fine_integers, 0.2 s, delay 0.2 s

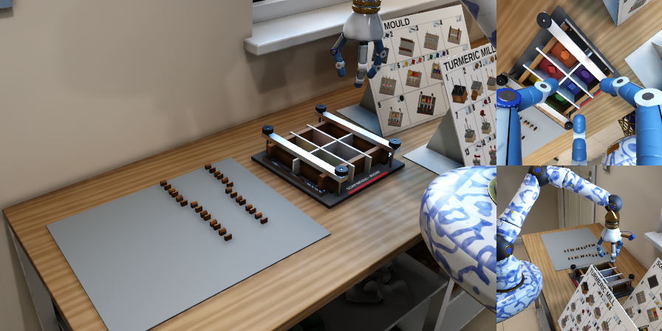R 513 -130 215, 0 0 -100, -99 -14 0, 58, tips 0 -37 147, 32 18 147, -32 18 146. Base. Camera -46 839 662, 57 -62 -54, -73 -68 1
51312,-12955,21464,23650,-20646,81,5847,0,-3736,14663,3239,1848,14651,-3210,1850,14636,0,0,0

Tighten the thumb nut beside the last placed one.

done
